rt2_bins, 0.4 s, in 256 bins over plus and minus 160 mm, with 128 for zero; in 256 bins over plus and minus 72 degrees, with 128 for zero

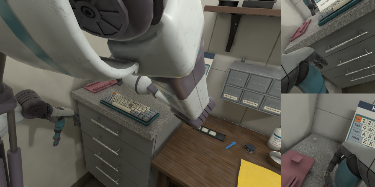R 703 105 898, 21 21 -96, 95 -27 15, 3, tips 24 39 133, 27 72 136, 9 55 90. L 292 200 782, 2 2 -100, -100 1 -2, 119, tips 22 14 152, 30 -130 154, 6 -130 154. Base. Camera -162 -305 1332, 84 28 -47, 35 -93 7

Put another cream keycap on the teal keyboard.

0 87 99 125 128 128 99 251 128 128 128 128 128 128 128 128 128 128 128 128 128 128 128 0 128 128 128 128 128 128 128 128 128 128 128 128
